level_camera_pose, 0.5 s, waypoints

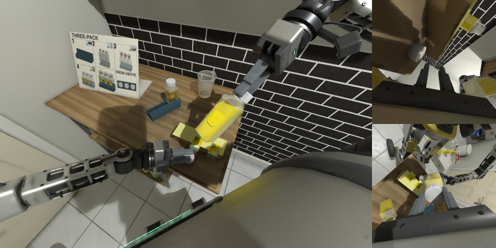R 136 186 239, -54 77 -35, -58 -64 -50, 41. L 9 423 189, 95 24 20, 17 -93 33, 25. Base. Head -24 52. Camera 499, 0 79 61, 100 0 0
R534546310446577465442436450041 L502606297595524520517407533025 B500500500 E500500

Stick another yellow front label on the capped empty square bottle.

R534546310446577465441436450031 L506606303595524520517407533021
